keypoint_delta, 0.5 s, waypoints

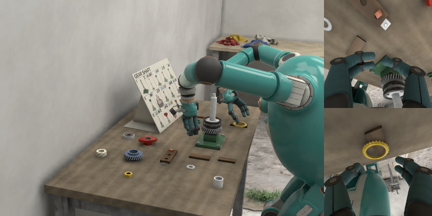R 412 714 2023, 52 82 -26, 56 -9 82, 79, tips 0 -49 145, 12 47 146, -12 47 146. L 140 683 1712, 11 99 10, -34 -6 94, 12, tips 0 16 130, 12 -14 130, -12 -14 131. Camera 766, 1 32 95, 100 -3 0

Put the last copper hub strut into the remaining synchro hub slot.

R501500500496500497501499504t500500500i500501500m500500500 L485503490456503490501502505t500504499i500495500m500496499
